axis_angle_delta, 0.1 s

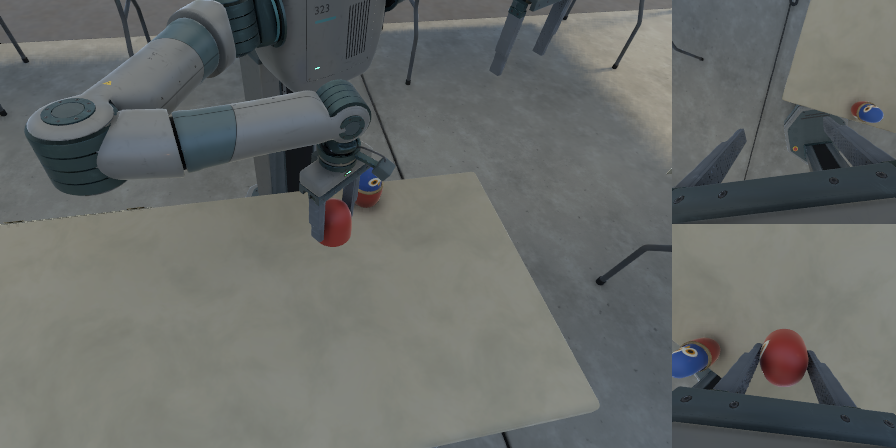R 454 -251 144, 0 -1 -100, 18 -98 1, 72. L 432 227 326, 0 0 -100, 0 -100 0, 128. Base. Camera 841 -566 790, -47 39 -79, 59 81 5

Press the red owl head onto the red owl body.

right position: -3.4 7.1 1.4; rotation: 0.03 0.01 1.00 18.0; gripper: 6.0
left position: 0.0 0.0 0.0; rotation: -0.99 0.16 -0.04 0.1
base: 0.0 0.0 0.0
